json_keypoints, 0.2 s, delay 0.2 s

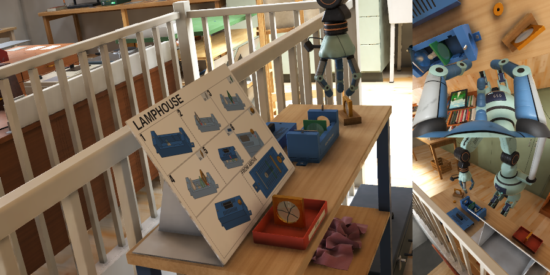R 428 -16 125, -1 2 -100, -73 -68 0, 40, tips 0 -28 147, 24 14 147, -24 14 146. Base. Camera 12 1350 521, 50 -80 -33, -87 -48 -13
{"arm": {"points": [429.6, -17.7, 245.2, 449.8, 4.8, 125.3, 406.2, -36.1, 125.2], "thumb": [0.0, -28.1, 146.6], "index": [23.9, 14.2, 146.7], "middle": [-24.1, 13.7, 146.4]}, "base": [0.0, 0.0, 0.000]}

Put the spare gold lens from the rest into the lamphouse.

{"arm": {"points": [436.6, -109.1, 238.2, 460.9, -91.3, 118.3, 411.6, -124.7, 118.1], "thumb": [0.0, -27.4, 146.6], "index": [23.8, 14.1, 146.8], "middle": [-24.5, 13.5, 145.8]}}
